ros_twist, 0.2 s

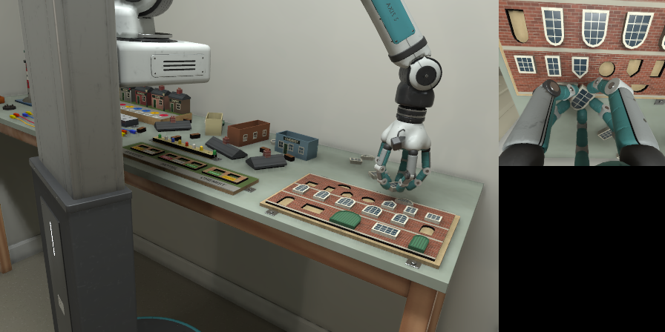R 502 -391 908, 0 1 -100, 59 81 1, 31, tips 0 -22 147, 26 -9 147, 12 17 146, -16 23 146, -27 -9 147. Base. Camera -315 -819 1244, 61 71 -35, 77 -63 6

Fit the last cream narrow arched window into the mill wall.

twist: {linear: {x: -0.087, y: -0.154, z: -0.008}, angular: {x: -0.03, y: 0.01, z: 0.70}}
gripper: {position: 0.017}
thumb: {thumb_x: 0.000, thumb_y: 0.000, thumb_z: 0.000}
index: {index_x: 0.000, index_y: 0.000, index_z: 0.000}
middle: {middle_x: 0.000, middle_y: 0.000, middle_z: 0.000}
ring: {ring_x: 0.000, ring_y: 0.000, ring_z: 0.000}
little: {little_x: 0.000, little_y: 0.000, little_z: 0.000}
cmd_vel: {linear: {x: 0.000, y: 0.000}, angular: {z: 0.00}}
